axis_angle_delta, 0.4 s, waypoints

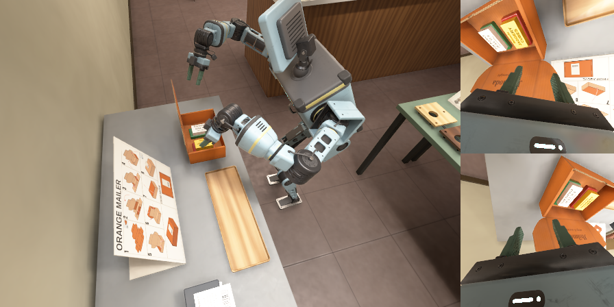R 598 -226 211, 40 33 -86, -53 85 8, 60. L 620 165 201, 42 -33 -85, 54 84 -6, 58. Base. Camera 706 850 1000, -17 -58 -80, -96 27 1

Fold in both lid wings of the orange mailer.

right position: 7.3 1.5 1.7; rotation: 0.29 -0.69 0.66 17.9
left position: 5.6 4.2 2.5; rotation: -0.28 -0.64 -0.72 17.1
